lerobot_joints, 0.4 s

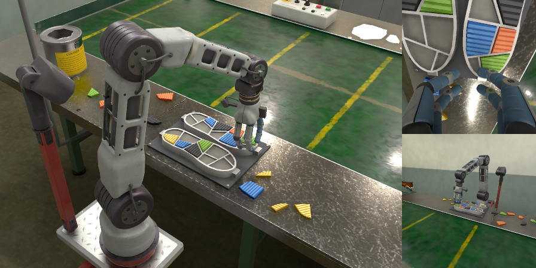R joints 18 3 116 -6 59 -24, 709 -154 71, 0 -10 -100, 99 15 -2, 30, tips 18 -24 147, 18 23 147, -18 23 146, -18 -22 146. Torso joints 204. Camera -170 -614 879, 63 46 -62, 60 -80 2
{"j1.pos": 18.3, "j2.pos": 3.2, "j3.pos": 116.0, "j4.pos": -6.4, "j5.pos": 59.4, "j6.pos": -23.6, "grip.pos": 24, "thumb_x.pos": 18.0, "thumb_y.pos": -23.5, "thumb_z.pos": 146.6, "index_x.pos": 18.4, "index_y.pos": 22.7, "index_z.pos": 146.6, "middle_x.pos": -18.4, "middle_y.pos": 22.6, "middle_z.pos": 146.5, "ring_x.pos": -18.4, "ring_y.pos": -22.4, "ring_z.pos": 146.4, "t1.pos": 204.4}

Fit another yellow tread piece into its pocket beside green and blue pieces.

{"j1.pos": 32.7, "j2.pos": 8.1, "j3.pos": 112.8, "j4.pos": -0.9, "j5.pos": 58.6, "j6.pos": -65.5, "grip.pos": 27, "thumb_x.pos": 18.0, "thumb_y.pos": -24.7, "thumb_z.pos": 146.8, "index_x.pos": 18.4, "index_y.pos": 24.9, "index_z.pos": 147.0, "middle_x.pos": -18.4, "middle_y.pos": 24.7, "middle_z.pos": 146.8, "ring_x.pos": -18.4, "ring_y.pos": -24.5, "ring_z.pos": 146.8, "t1.pos": 204.5}
